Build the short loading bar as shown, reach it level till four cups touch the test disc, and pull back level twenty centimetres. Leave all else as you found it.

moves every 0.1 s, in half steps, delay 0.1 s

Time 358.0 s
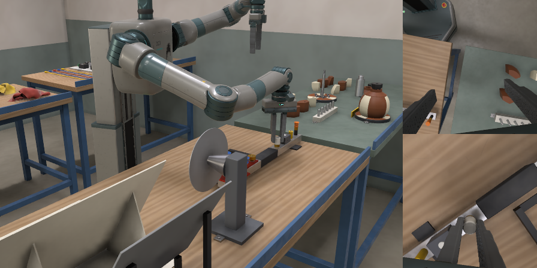C519 R576645638500600500401500486024e514587580 L564569747500600500531500595128e536532822

R496498499500502500517
hold
hold
R498498499
R498496499
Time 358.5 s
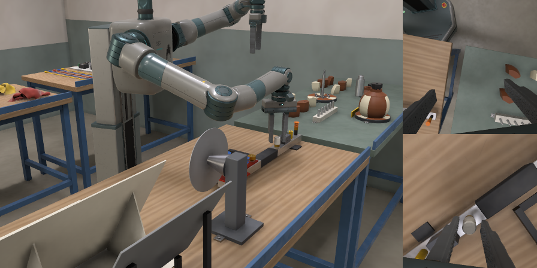C519 R576645638500600500401500487041e514587580 L564569747500600500532500595128e536532821

R498484499
R498466499
R498446499
R498430499e516442492
R498410499e519410484
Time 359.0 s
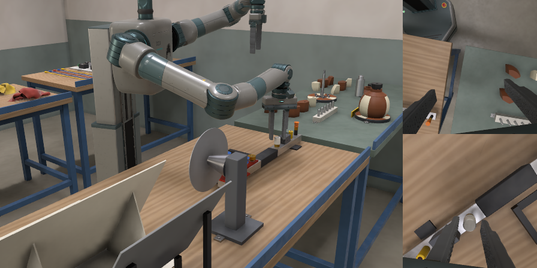C519 R576640638500600500401500487041e514585580 L564569747500600500531500595128e536532822

R496396499e521396486
R496384499e518390489
R496380499e516392495
R498378499e512384497
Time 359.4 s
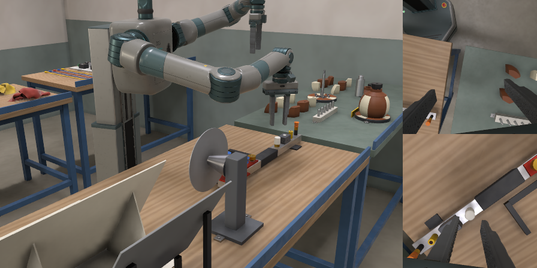C519 R576624638501600500401500487041e517569577 L564569747500600500531500595128e536532822

R498380499e510390500
R498386499e503398502
R496398499e499402504
R496422499
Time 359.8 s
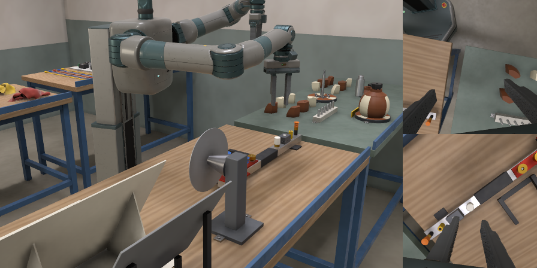C519 R576603638500600500401500487041e519550576 L564569747500600500531500595128e536531822

R497444498
R497470498
hold
hold
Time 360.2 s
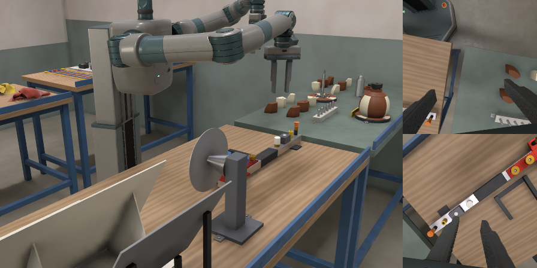C519 R576593638500600500401500487041e518540576 L564569747500600500531500595128e536532822

hold
hold
R497494500 L496492499
R497480500e504482505 L497480498e502484497
R496460499e502466504 L497462498e504468495
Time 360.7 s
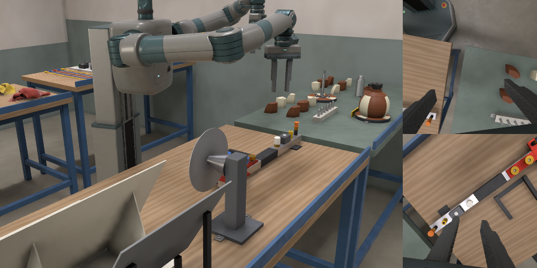C519 R576592638500600500401500487041e518540577 L564569747500600500531500595128e536532822

R497446498e502454504 L497446498e504456495
R496448499e502456504 L496448499e505456496
R497448498e504454505 L496446499e505452496
R496450499e502452504 L498450499e504450498
